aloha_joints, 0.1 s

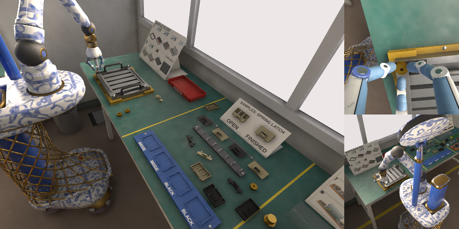R joints -58 30 -22 126 24 27 52, 347 232 59, 1 1 -100, 82 -57 0, 26, tips 0 -20 145, 17 10 144, -21 11 147. Torso joints 593. Base. Camera 148 -963 677, 42 63 -66, 85 -52 6
[-1.006, 0.529, -0.376, 2.191, 0.416, 0.480, 0.916, 0.19, 0.000, -0.020, 0.145, 0.017, 0.010, 0.144, -0.021, 0.011, 0.147, 0.593, 0.000, 0.000, 0.000]

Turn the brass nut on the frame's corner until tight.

[-1.041, 0.465, -0.423, 2.192, 0.366, 0.543, 0.951, 0.19, 0.000, -0.021, 0.146, 0.019, 0.011, 0.145, -0.021, 0.012, 0.147, 0.593, 0.000, 0.000, 0.000]
